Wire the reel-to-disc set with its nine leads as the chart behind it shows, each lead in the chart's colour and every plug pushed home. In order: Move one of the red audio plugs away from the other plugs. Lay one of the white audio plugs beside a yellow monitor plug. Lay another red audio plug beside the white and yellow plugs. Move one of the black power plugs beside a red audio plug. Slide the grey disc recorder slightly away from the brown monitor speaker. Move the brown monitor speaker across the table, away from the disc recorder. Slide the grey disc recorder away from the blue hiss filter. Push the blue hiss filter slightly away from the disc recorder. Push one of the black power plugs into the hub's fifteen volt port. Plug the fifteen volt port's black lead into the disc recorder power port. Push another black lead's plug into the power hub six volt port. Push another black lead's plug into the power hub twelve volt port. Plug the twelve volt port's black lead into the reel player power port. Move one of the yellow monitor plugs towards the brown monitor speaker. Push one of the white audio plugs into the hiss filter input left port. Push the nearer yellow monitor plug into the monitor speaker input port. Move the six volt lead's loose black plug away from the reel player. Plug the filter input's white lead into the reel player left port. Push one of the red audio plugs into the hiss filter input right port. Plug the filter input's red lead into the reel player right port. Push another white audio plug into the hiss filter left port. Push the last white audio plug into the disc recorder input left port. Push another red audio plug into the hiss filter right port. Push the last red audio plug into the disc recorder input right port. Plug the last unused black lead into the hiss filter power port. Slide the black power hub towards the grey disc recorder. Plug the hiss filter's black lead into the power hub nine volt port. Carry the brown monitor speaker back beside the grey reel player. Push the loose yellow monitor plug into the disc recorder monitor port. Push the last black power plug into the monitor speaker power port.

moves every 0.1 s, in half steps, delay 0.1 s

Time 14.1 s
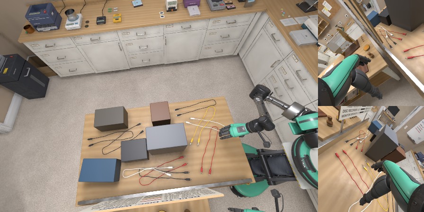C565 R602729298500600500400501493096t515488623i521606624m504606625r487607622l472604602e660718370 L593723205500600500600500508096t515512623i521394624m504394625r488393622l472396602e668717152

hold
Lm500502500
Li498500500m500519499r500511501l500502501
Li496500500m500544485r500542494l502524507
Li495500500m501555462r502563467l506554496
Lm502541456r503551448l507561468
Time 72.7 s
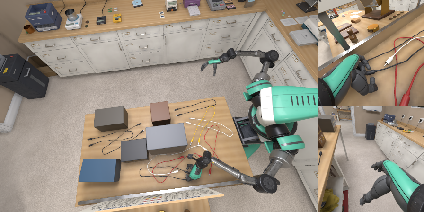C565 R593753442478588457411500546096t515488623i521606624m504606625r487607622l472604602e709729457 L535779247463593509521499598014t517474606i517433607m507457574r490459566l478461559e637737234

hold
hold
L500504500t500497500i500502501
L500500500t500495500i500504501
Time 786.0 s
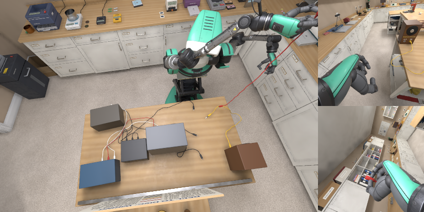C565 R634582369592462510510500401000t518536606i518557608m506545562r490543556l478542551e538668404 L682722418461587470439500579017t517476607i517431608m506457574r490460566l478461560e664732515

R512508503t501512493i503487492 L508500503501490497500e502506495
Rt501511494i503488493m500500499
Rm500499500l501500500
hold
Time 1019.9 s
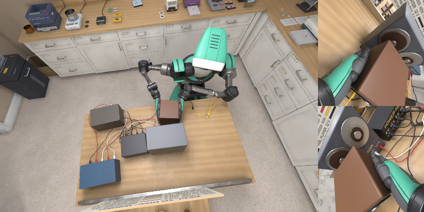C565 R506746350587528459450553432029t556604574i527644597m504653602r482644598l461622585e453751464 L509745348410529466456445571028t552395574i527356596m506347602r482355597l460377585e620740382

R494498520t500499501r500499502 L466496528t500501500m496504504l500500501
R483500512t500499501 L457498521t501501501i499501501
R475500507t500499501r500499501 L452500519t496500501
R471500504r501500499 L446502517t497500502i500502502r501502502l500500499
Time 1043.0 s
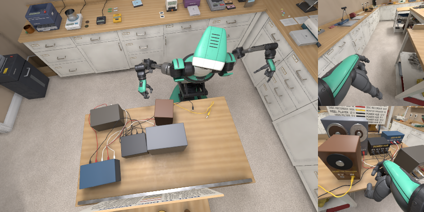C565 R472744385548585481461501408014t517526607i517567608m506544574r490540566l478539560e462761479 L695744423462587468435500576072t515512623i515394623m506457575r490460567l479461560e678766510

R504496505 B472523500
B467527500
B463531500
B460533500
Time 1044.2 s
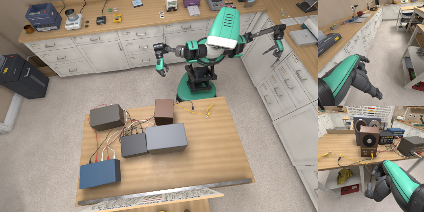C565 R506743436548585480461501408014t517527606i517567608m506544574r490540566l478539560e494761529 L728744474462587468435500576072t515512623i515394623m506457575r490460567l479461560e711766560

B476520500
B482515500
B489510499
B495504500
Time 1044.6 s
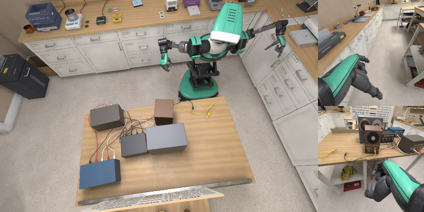C565 R513743448548585480461500408014t517527606i517567608m506544574r490540566l478539560e502761541 L736744486462587467435500576072t515512623i515394623m506457575r490460567l479461560e718766571

hold
hold
hold
hold
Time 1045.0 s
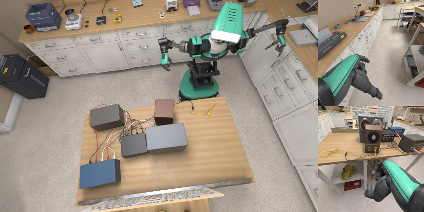C565 R514744448548585480461501408014t517527606i517567608m506544574r490540566l478539560e503761542 L736744486462587468435500576072t515512623i515394623m506457575r490460567l479461560e719766573

hold
hold
hold
R510502487500506500500
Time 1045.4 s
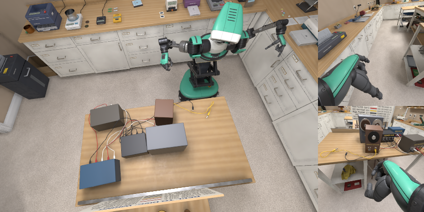C565 R514744449548585480461501408014t517527606i517567608m506544574r490540566l478539560e503761542 L737744487462587468435500576072t515512623i515394623m506457575r490460567l479461560e719766573

R522504471500512500500
R538506446501522502500
R551508427501530502500e474462466
R560512417501534502500e467452445
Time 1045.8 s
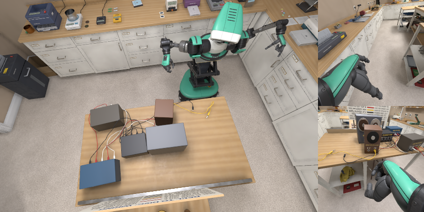C565 R518744442546586477453501412014t517527606i517567608m506544574r490540566l478539560e501758541 L737744487462587468435500576072t515512623i515394623m506457575r490460567l479461560e719766573

R563512414501536502500e462450423
R562512412501536502500
R564512411500536500500
R564512411500538500500
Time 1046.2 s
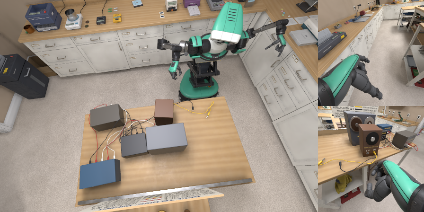C565 R530747425537587468433501426014t517527606i517567608m506544574r490540566l478539560e494747525 L737744487462587468435500576072t515512623i515394623m506457575r490460567l479461560e719766573

R564512411501538502500
R564512413503538501500
R563514414502538499500
R563514414502536499500e555488347
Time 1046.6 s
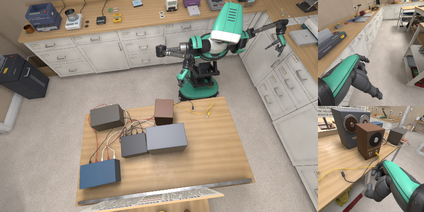C565 R543750406527588460416502446014t517527606i517567608m506544574r490540566l478539560e493740492 L737744487462587468435500576072t515512623i515394623m506457575r490460567l479461560e719766573

R563512414501536502500e571490358
R564510413501536502500e585490369
R564516413503536501500e594484385
R564514413503536501500e598468405
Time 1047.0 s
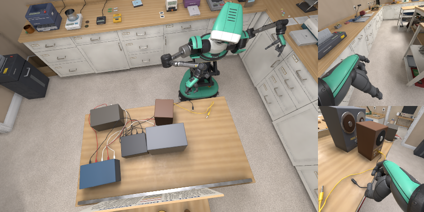C565 R555753388515588456405502470014t517527606i517567608m506544574r490540566l478539560e507738462 L737744487462587468435500576072t515512623i515394623m506457575r490460567l479461560e719766573

R564514417503536501500e603458420
R567518429500536500500e606458434
R573530442499536498500e612472442
R583540459497534499500e612476455
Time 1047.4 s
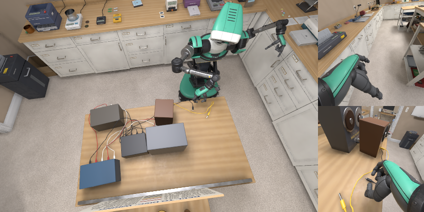C565 R569756371503589455400501497014t517527606i517567608m506544574r490540566l478539560e529731444 L737744487462587468435500576072t515512623i515394623m506457575r490460567l479461560e719767573

R586550473497532499500e613488464
R579552481497528499500e604498474
R564552483497524499500
R539542485497516499500
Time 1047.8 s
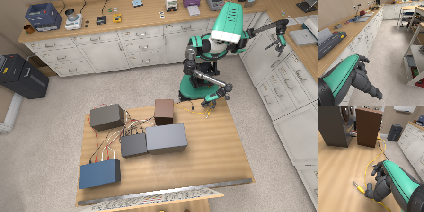C565 R585766364492589455402501520014t517527606i517567608m506544574r490540566l478539560e552728436 L737744487462587468435500576072t515512623i515394623m506457575r490460567l479461560e719766573

R517528488
R504512494500502500500
hold
hold
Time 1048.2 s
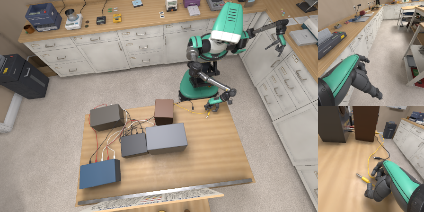C565 R590772361488588455404502528014t517527606i517567608m506544574r490540566l478539560e562731435 L737744486462587468435500576072t515512623i515394623m506457575r490460567l479461560e719766573

R500500500
hold
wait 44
R496504495500496500500
R492512492500492500500
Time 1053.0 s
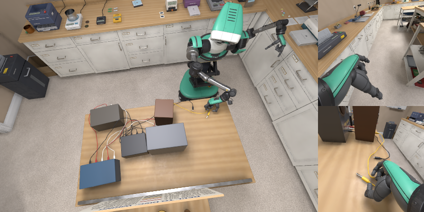C565 R591773361488588455404502528014t517527606i517567608m506544574r490540566l478539560e562731435 L737744487462587468435500576072t515512623i515394623m506457575r490460567l479461560e719766573

R488522488500490500500
R487528486500490500500
R490528487500492500500
R494524492
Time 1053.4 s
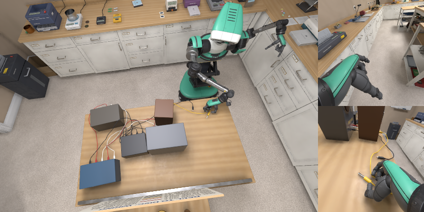C565 R589777359491588454402501522014t517527606i517567608m506544574r490540566l478539560e559733435 L737744487462587468435500576072t515512623i515394623m506457575r490460567l479461560e719766573

R496518495
R497512497
hold
hold
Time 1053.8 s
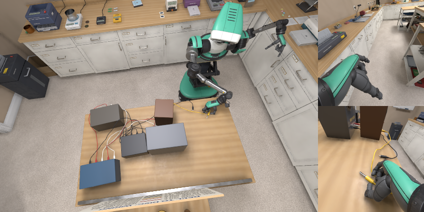C565 R588780358492588454402501520014t517527606i517566607m506544574r490540566l478539560e559735434 L737744487462587468435500576072t515512623i515394623m506457575r490460567l479461560e719766573

Ri500502501
hold
Ri499503502
hold
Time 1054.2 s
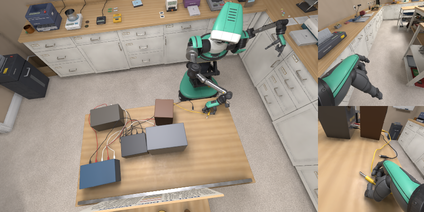C565 R588780358492588454402501520014t517527606i517567606m506544574r490540566l478539560e559735434 L737744487462587468435500576072t515512623i515394623m506457575r490460567l479461560e719766573

Ri499503503
hold
Ri499503503
Ri499503503
hold
Ri499503503
hold
hold
Ri499504503
hold
hold
Ri499504503
hold
hold
hold
hold
hold
Ri499505503
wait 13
Ri499505503
hold
hold
hold
hold
hold
hold
hold
Ri499506503
hold
R498508496i499502501
R498504495505498498500t500504499i500497499m500500499r500500499l500500499
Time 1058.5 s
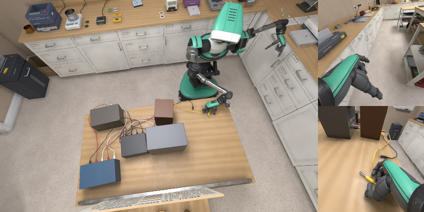C565 R588780358491588454402501520014t517527606i517568608m506544574r490540566l478539560e559735434 L737744487462587468435500576072t515512623i515394623m506457575r490460567l479461560e719766573

R498498495509498496500t500502500i500498500m499500500r499500500l501500500
R500496496511500495500t501504499i501496499m500500499r500500499l501500499
R503496497509500496500t501508497i501492497m500500497r500500497l501500497
R502496499505500498500t500501500i500498500m500500501r500501500l500501500
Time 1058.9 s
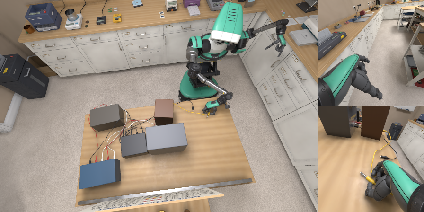C565 R588780357493591459402502520011t517529606i518565607m506544574r490540566l479539559e560735434 L737744486462587468435500576072t515512623i515394623m506457575r490460567l479461560e719766573

Rt499497501i499503501r500500501l500500501
Ri499505502m500500502r500500502
Rt500497501
hold
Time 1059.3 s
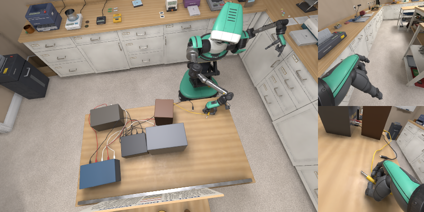C565 R588779357494592461402502520011t517529606i517566608m506543574r490540566l479539559e561735434 L737744487462587468435500576072t515512623i515394623m506457575r490460567l479461560e719766573

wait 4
R500502500504500500500
R500502500506500499500
R500504500506500499500
R500506500506500499500
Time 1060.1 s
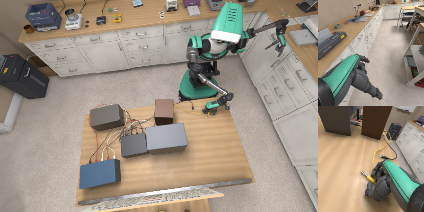C565 R588779357494593464402502520011t517529606i517566608m506543574r490540566l479539559e563735434 L737744487462587468435500576072t515512623i515394623m506457575r490460567l479461560e719766573

R500508500
R500508500
R500508500
hold
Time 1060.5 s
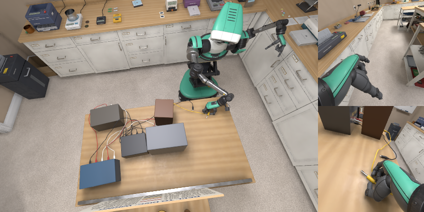C565 R588780357494594466402501520011t517529606i518565607m506543574r490540566l479539559e563735434 L737744487462587468435500576072t515512623i515394623m506457575r490460567l479461560e719766573

hold
Ri499501502
hold
hold
Ri499501502
hold
hold
Ri499502502
hold
hold
hold
Ri499502502
Ri499502503
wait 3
Ri499503502
hold
hold
Ri499503501
hold
hold
R500508500501500497500
